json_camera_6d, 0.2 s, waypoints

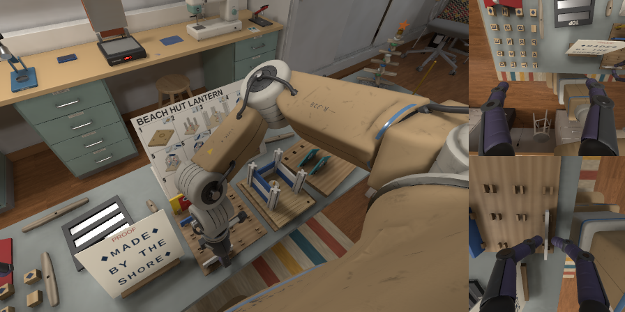R -43 262 608, 0 66 75, 55 62 -56, 14, tips 0 -15 146, 0 15 146. L -379 189 277, -1 66 75, 79 -46 41, 126, tips 0 75 146, 0 -74 147. Base. Head -38 48. Camera 678, 0 -67 -75
{"right": {"position": [-0.043, 0.262, 0.608], "rotation": [0.834, -0.413, 0.366, 0.552, 0.622, -0.555], "gripper": 0.014, "thumb": [0.000, -0.015, 0.146], "index": [0.000, 0.015, 0.146]}, "left": {"position": [-0.379, 0.189, 0.277], "rotation": [-0.617, -0.591, 0.520, 0.787, -0.458, 0.413], "gripper": 0.126, "thumb": [0.000, 0.075, 0.146], "index": [0.000, -0.074, 0.147]}, "base": [0.000, 0.000, 0.000], "head": [-0.665, 0.840]}

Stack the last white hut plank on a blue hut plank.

{"right": {"position": [-0.043, 0.276, 0.622], "rotation": [0.835, -0.411, 0.366, 0.550, 0.620, -0.560], "gripper": 0.006, "thumb": [0.000, -0.012, 0.146], "index": [0.000, 0.011, 0.146]}, "left": {"position": [-0.378, 0.189, 0.277], "rotation": [-0.617, -0.591, 0.520, 0.787, -0.458, 0.413], "gripper": 0.126, "thumb": [0.000, 0.075, 0.146], "index": [0.000, -0.074, 0.147]}, "base": [0.000, 0.001, 0.000], "head": [-0.652, 0.841]}
